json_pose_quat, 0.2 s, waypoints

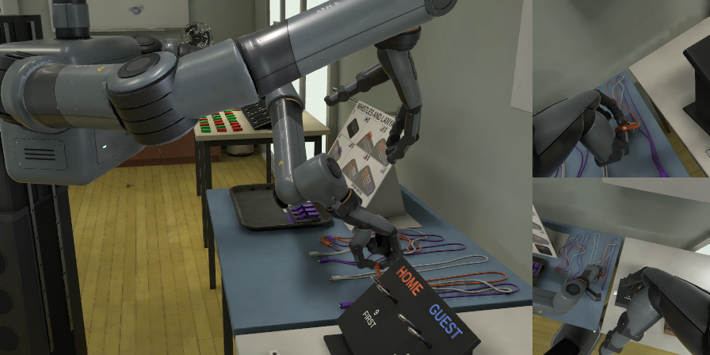R 589 -137 385, -62 24 -74, 78 15 -61, 96, tips 17 -13 122, 29 106 123, 6 107 125, -18 107 121. L 626 29 62, 7 -8 -99, -90 -43 -3, 0, tips 17 -34 107, 25 -55 109, 6 -44 65, -13 -42 58. Base. Camera 597 -975 558, -18 94 -30, 98 18 -1
{"right": {"position": [0.589, -0.137, 0.385], "rotation": [0.330, -0.639, -0.681, 0.136], "gripper": 0.096, "thumb": [0.017, -0.013, 0.122], "index": [0.029, 0.106, 0.123], "middle": [0.006, 0.107, 0.125], "ring": [-0.018, 0.107, 0.121]}, "left": {"position": [0.626, 0.029, 0.062], "rotation": [0.013, 0.844, -0.534, 0.050], "gripper": 0.000, "thumb": [0.017, -0.034, 0.107], "index": [0.025, -0.055, 0.109], "middle": [0.006, -0.044, 0.065], "ring": [-0.013, -0.042, 0.058]}, "base": [0.000, 0.000, 0.000]}

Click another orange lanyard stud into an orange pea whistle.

{"right": {"position": [0.590, -0.138, 0.385], "rotation": [0.326, -0.641, -0.682, 0.134], "index": [0.029, 0.106, 0.124]}, "left": {"position": [0.543, 0.034, 0.102], "rotation": [-0.012, 0.935, -0.355, 0.024], "gripper": 0.001, "thumb": [0.018, -0.039, 0.105], "index": [0.025, -0.051, 0.107], "ring": [-0.013, -0.040, 0.060]}}
